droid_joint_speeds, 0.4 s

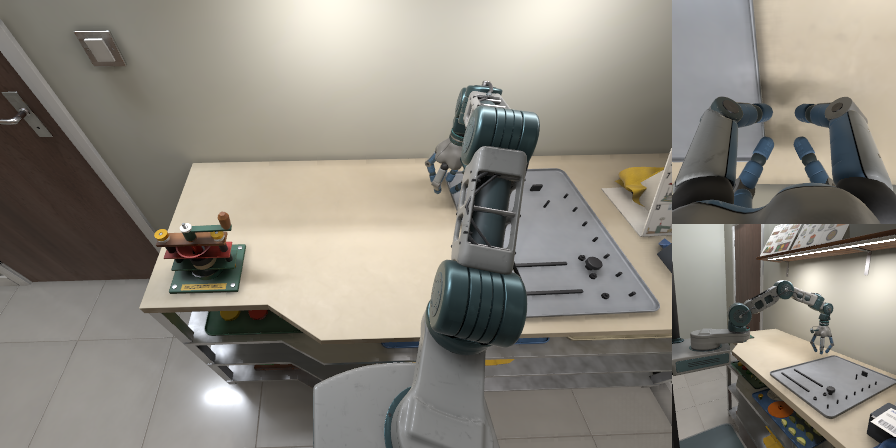R joints 21 -5 53 64 0 63 -61, 697 -202 52, 0 0 -100, 71 70 0, 46, tips 0 -33 158, 32 0 158, 0 32 158, -33 0 158. Torso joints 587. Base. Head -3 52. Camera 16 159 733, 62 -3 -78, -5 -100 0

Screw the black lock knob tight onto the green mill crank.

[0.21, 0.00, -0.25, 0.32, 0.02, -0.05, -0.46, 0.72, 0.000, 0.000, 0.000, 0.000, 0.000, 0.000, 0.000, 0.000, 0.000, 0.000, 0.000, 0.000, 0.000, 0.000, 0.000, 0.000, 0.00, 0.00]
